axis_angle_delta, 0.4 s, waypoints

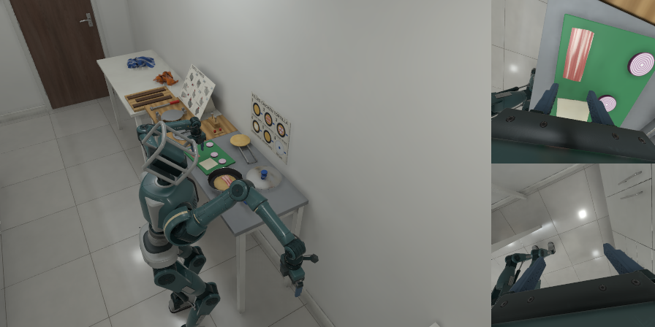R 374 -562 183, 0 0 -100, 0 -100 0, 110. L 318 547 72, -1 0 -100, 97 23 -1, 55. Base. Camera -101 -1208 1439, 30 71 -64, 92 -39 1

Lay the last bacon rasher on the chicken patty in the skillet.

right position: 0.0 0.0 0.0
left position: -1.8 5.0 -0.7; rotation: 0.07 0.09 0.99 0.7
